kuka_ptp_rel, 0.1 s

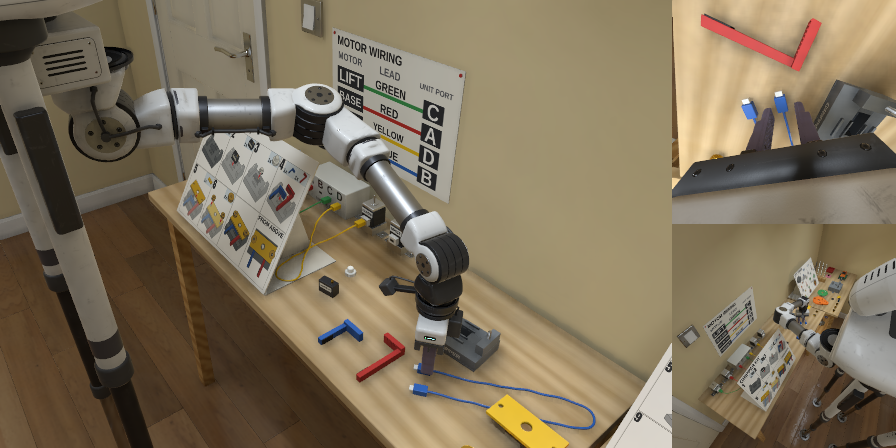R joints 17 87 109 81 90 71 -45, 557 -479 32, 1 0 -100, 81 58 1, 30. Torso joints 680. Base. Camera 10 -909 766, 52 65 -55, 78 -62 0

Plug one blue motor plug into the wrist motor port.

PTP_REL {A1 0.20, A2 -0.51, A3 0.38, A4 -0.41, A5 0.32, A6 -0.43, A7 0.38}
